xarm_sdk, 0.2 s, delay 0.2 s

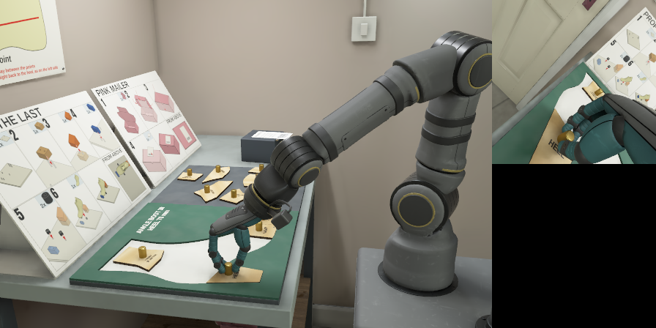R 385 201 848, 3 0 -100, 100 3 3, 7, tips 13 29 104, 20 50 105, 6 46 105. Base. Camera 179 843 1244, 25 -92 -31, -97 -25 -3
arm.set_servo_cartesian([385.2, 200.9, 847.9, 178.5, -0.1, 91.7])
arm.set_gripper_position(69)
arm.move_thumb(13.5, 29.3, 104.0)
arm.move_index(20.2, 50.4, 105.3)
arm.move_middle(5.7, 46.4, 105.3)
base.move(0.0, 0.0, 0.0)

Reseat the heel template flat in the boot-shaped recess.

arm.set_servo_cartesian([384.9, 200.7, 847.0, 178.6, -0.1, 91.7])
arm.set_gripper_position(206)
arm.move_thumb(13.2, 21.7, 104.2)
arm.move_index(20.4, 58.1, 105.5)
arm.move_middle(5.7, 56.1, 105.3)
base.move(0.1, 0.0, 0.0)
